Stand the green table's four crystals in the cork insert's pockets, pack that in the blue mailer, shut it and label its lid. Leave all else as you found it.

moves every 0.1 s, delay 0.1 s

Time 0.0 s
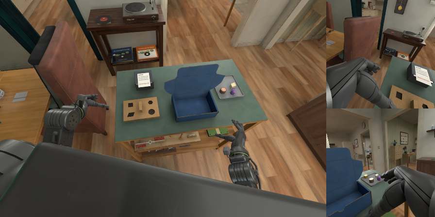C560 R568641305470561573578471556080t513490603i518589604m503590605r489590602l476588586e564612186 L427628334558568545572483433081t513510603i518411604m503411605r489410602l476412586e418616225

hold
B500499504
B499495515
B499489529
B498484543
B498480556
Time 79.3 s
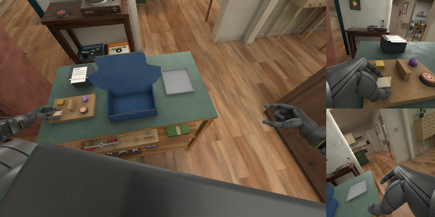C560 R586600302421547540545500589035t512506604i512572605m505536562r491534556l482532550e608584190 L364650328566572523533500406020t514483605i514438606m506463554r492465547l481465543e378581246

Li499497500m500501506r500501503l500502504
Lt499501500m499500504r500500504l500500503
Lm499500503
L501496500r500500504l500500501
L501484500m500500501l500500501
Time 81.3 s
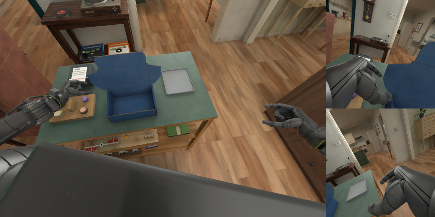C560 R586600302421547540545500589035t512506604i512572605m505536562r491534556l482532550e607584189 L416615344568557546556501417027t513488605i513433606m505464562r492466556l483467550e373566240

hold
hold
hold
L497497495499504499500
L495493490499508498500
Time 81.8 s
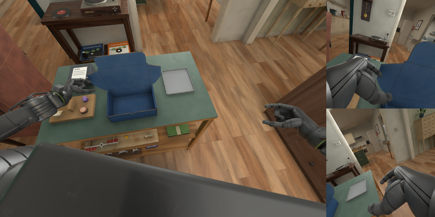C560 R586600302421547540545500589035t512506604i512572605m505536562r491534556l482532550e607584189 L418615344569558544554499416027t513488605i513433606m505464562r492466556l483467550e373565240

L497489487500511497500
L502485486502513497500
L509483486503515496500e505508484
L523480486503518496500e508519487
L538478486503521495500e512532491
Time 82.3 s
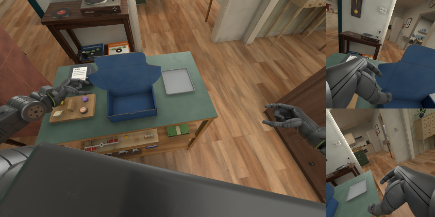C560 R586600302421547540545500589035t512506604i512572605m505536562r491534556l482532550e607584190 L421609338579554530537499407027t513488605i513433606m505464562r492466556l483467550e375568233

L551477486503523494500e515541498
L557477486502524494500e516544505
L552480488502521495500e511532511
L543484490501517496500e505518514
L528490494501511498500e501508511
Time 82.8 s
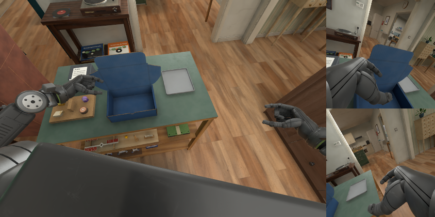C560 R586600302421547540545500589035t512506604i512572605m505536562r491534556l482532550e607584190 L441601332588547508510500400027t513488605i513433606m505464562r492466556l483467550e379582235

hold
hold
L501499499
hold
hold
B500501503
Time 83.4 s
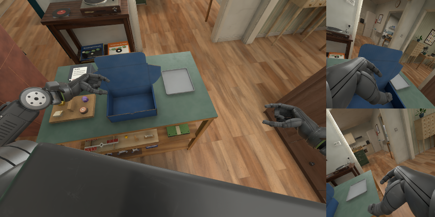C560 R586600302421547540545500589035t512506604i512572605m505536562r491534556l482532550e607584190 L444600332588547505506500400027t513488605i513433606m505464562r492466556l483467550e379582236

B499504514
B497508531
B495513547
B493517560
B493519567
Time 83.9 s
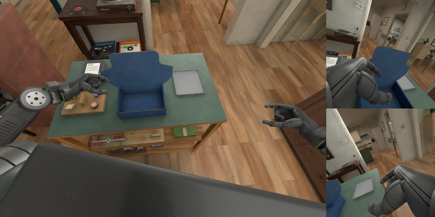C560 R586600302421547540545500590035t512506604i512572605m505536562r491534556l482532550e607584187 L443600332588547505506500400027t513488605i513433606m505464562r492466556l483467550e381582239

B492519570
B493518567
B494516559
B495512546
B496508531
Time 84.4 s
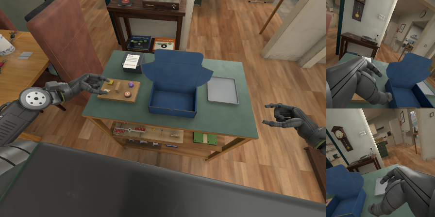C560 R587600302421547540545500589035t512506604i512572605m505536562r491534556l482532550e608584189 L444600332588547506506500400027t513488605i513433606m505464562r492466556l483467550e380583236

B499504514
hold
hold
hold
hold
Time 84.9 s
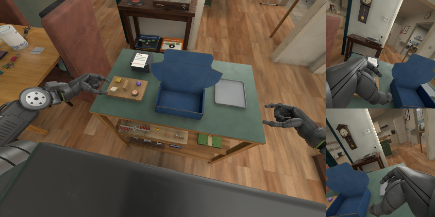C560 R586600302421547540545500589035t512506604i512572605m505536562r491534556l482532550e607584189 L443600332588547505506500400027t513488605i513433606m505464562r492466556l483467550e379582236

hold
hold
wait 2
Lt500501500i500499500m500500501
Lt500505501i501493501m500499510
Lt500513501i504485501m499492527
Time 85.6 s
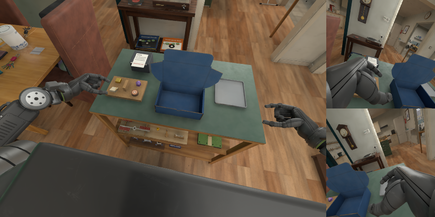C560 R586600302421547540545500589035t512506604i512572605m505536562r491534556l482532550e607584190 L444600332588547506506500400032t512491605i513429606m505464568r492466556l483467550e379582236

Lt500519499i505482499m499468539
Lt500517498i505485498m500450532
Li504492498m501460516
Lm501476502
Lm501490499
